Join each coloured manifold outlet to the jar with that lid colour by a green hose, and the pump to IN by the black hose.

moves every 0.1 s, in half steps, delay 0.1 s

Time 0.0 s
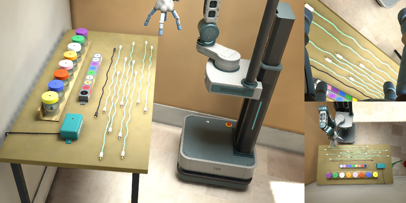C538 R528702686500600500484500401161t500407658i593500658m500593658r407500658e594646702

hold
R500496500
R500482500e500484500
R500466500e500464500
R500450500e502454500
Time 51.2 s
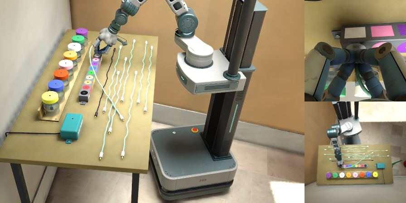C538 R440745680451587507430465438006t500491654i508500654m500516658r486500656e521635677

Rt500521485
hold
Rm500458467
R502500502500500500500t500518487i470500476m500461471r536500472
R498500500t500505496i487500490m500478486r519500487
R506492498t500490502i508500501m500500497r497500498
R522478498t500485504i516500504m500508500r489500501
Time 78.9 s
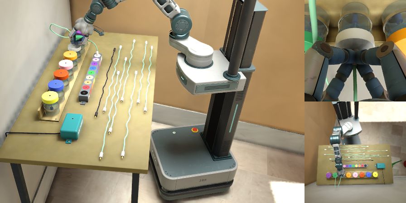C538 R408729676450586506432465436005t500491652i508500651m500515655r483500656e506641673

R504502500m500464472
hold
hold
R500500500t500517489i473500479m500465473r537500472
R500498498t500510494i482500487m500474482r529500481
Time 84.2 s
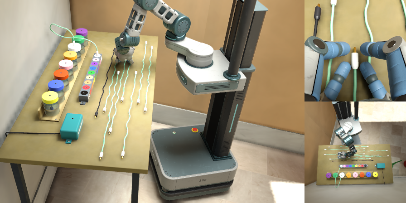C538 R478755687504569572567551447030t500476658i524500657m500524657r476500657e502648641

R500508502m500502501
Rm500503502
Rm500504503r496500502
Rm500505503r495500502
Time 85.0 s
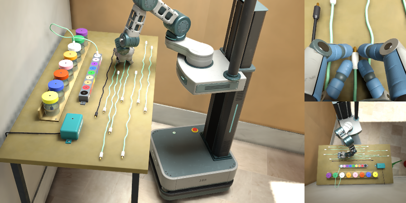C538 R478756687504569572567551447018t500482658i519500657m500518657r481500657e501648641

R498506500
R498500500t500502499
R498490500
R500476500t500501500m500493497
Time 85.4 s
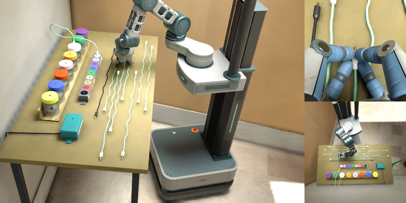C538 R478756687504569572568551447014t500485655i511500654m500518656r482500656e501648641

R498454498e527474516
R489436493
R487442493
R494470496
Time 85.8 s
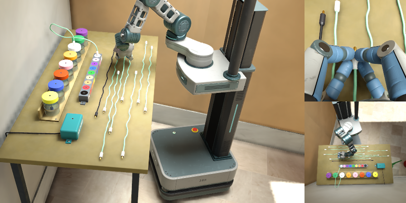C538 R477748687503569572568551447013t500486655i511500654m500518656r482500656e506643643

R498492500
hold
hold
hold
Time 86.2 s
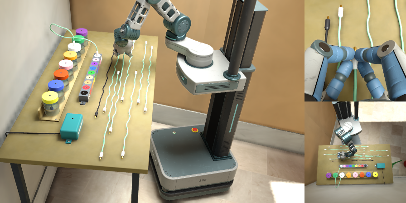C538 R476744686504569572568551447013t500486655i511500654m500518656r482500656e508641644

hold
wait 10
R498478498498500500500
R494458496496502506500
R483450491490510525500
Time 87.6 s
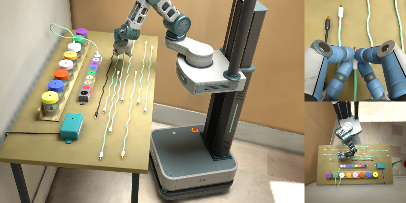C538 R476742686504569572568551447013t500486655i511500654m500518656r482500656e508640644

R475458486484518545500
R470470480476524554500
R470484478474526554500
R472492476472528552500
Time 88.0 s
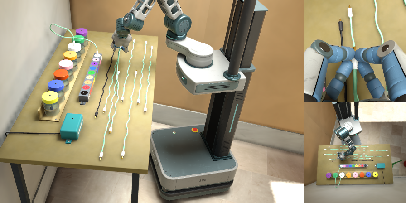C538 R471734683491576564546560435013t500486655i511500654m500518656r482500656e518632651

R474494476470528553500
R474494478466530551500
R474496478464530547500
R474500480463530545500
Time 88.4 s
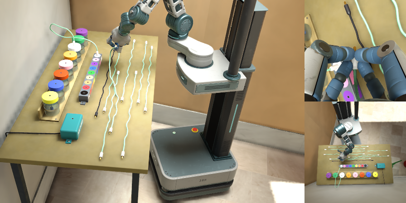C538 R465733678473582551508555417013t500486655i511500654m500518656r482500656e526629658

R476500480461530545500
R475502482459530541500
R473502484457530540500
R469504486455530538500e516502525
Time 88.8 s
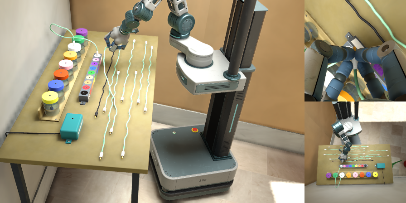C538 R459733673456582537475528407013t500486655i511500654m500518656r482500656e532627663

R469506486453530536500e510508523
R465508489451530534500
R461510491448530532500
R455518493448530530500
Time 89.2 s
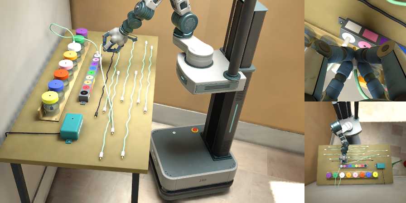C538 R452734670441578521452488413013t500486655i511500654m500518656r482500656e533628667

R454524496450528526500
R462532497463518517500
R472536498481508510500m500492497r508500497
R486526499492502505500
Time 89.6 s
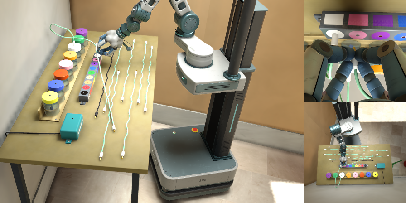C538 R443738669431571509443453433013t500486655i511500654m500518656r482500656e527632669

Rt500501500
R500500502500500500500
Ri499500500
Rr509500497
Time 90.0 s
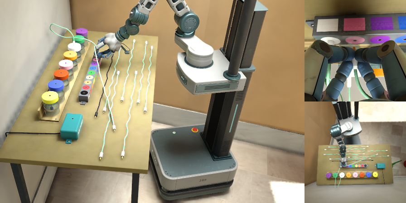C538 R441742668429570507443449435013t500487655i511500654m500518657r482500656e523634669

Rm500491496
Rt500501499i499500499
R500506500498500498500r509500496
R500512498492500497500i499500499
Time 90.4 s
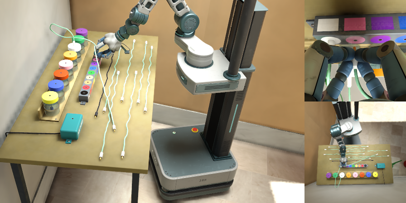C538 R441742668429570507443449435012t500487655i511500654m500518657r482500657e523634669

R502514500492500497500t500501500i499500500
R502512500
R500510500498500498500
R498510498
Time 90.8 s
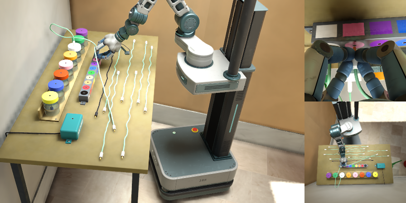C538 R441744668431572504442448437012t500487655i511500654m500518657r482500657e522635670

R500508500
hold
hold
hold
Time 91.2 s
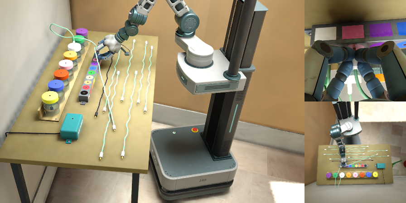C538 R441745668431572504442447438012t500487655i511500654m500518657r482500657e521636670

hold
hold
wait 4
R498504500499500482500
R498504500497500466500t500507496i490500494m500482490r518500490
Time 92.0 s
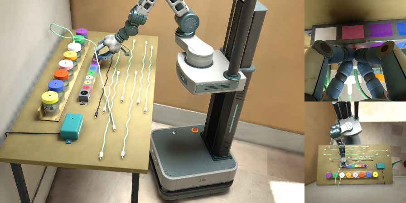C538 R441745668431573504441448438012t500487655i511500654m500518657r482500657e521636670

R496502500497500458500t500516491i478500485m500469481r530500481
R498506500497500460500t500519487i472500478m500463473r537500473
R498510500496498474500t500518488i474500480r536500474
R502516500m500466475
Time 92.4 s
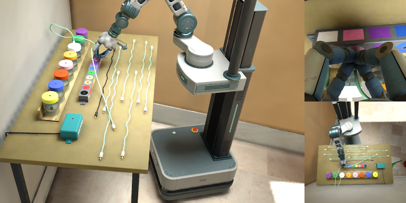C538 R440745668452587502430463439005t500490653i507500652m500514655r485500655e520635672

R506524500
R506530500
R506536500
R506540500
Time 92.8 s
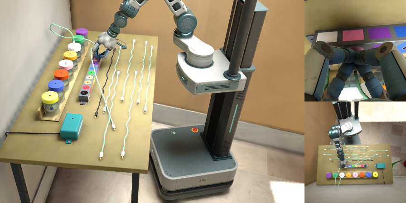C538 R440746668451587501431462439005t500490653i507500652m500514655r485500655e519635673

R506540500
R506538500501500490500t500515490i478500483m500469478r531500478
Rt500510494i486500490m500476485r524500485
Rt500504497i494500495m500484491r516500491
